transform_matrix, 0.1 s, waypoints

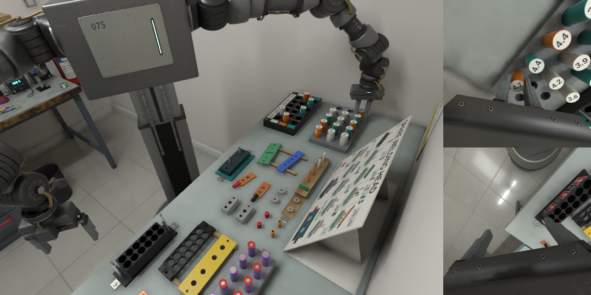R 472 -266 142, 0 0 -100, 0 100 0, 110. L 158 820 58, 0 0 -100, -45 -89 0, 25. Base. Camera 927 92 713, -76 12 -64, 25 96 -12
right matrix: -1.000 0.000 -0.001 0.472 0.000 1.000 0.000 -0.266 0.001 0.000 -1.000 0.142; gripper: 0.110
left matrix: 0.893 -0.449 0.003 0.158 -0.449 -0.893 -0.005 0.820 0.005 0.003 -1.000 0.058; gripper: 0.025
base: 0.000 0.000 0.000

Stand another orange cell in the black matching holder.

left matrix: 0.893 -0.449 0.003 0.155 -0.449 -0.893 -0.004 0.811 0.005 0.003 -1.000 0.118; gripper: 0.000
